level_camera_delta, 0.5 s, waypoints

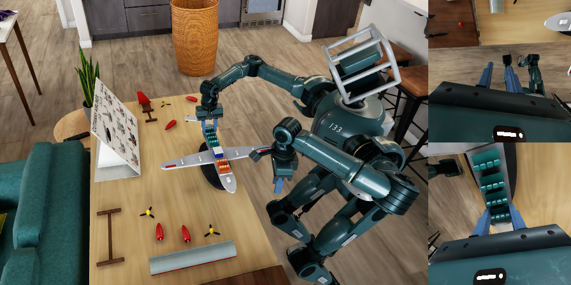R -16 947 1237, 0 100 0, -97 0 -25, 39. L 196 781 744, -1 100 0, 2 0 100, 29. Base. Camera 1069, 0 64 77, 100 -1 0

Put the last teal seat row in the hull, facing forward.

R500507500500500500489 L500500500 B500500500
